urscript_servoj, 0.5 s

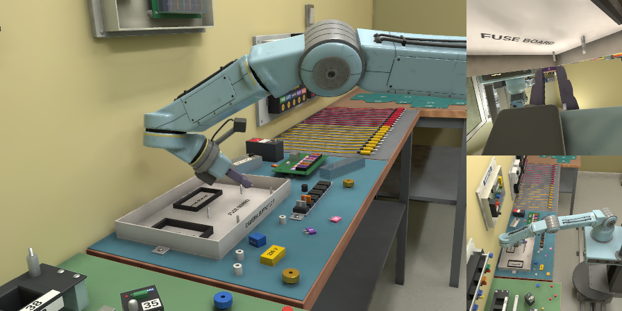R joints -26 76 -24 46 -49 131 -82, 620 110 49, -56 -53 -64, 70 -72 -1, 18. Torso joints 521. Base. Camera 230 855 342, 47 -84 -27, -88 -47 -6
servoj([-0.4499, 1.3228, -0.4179, 0.8069, -0.8632, 2.2802, -1.4253])
rq_move(191)
set_torso([0.521])
set_base([0.000, 0.000, 0.0000])

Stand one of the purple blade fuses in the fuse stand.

servoj([-0.4176, 1.0313, -0.2914, 1.2657, -0.5300, 1.6461, -1.2249])
rq_move(255)
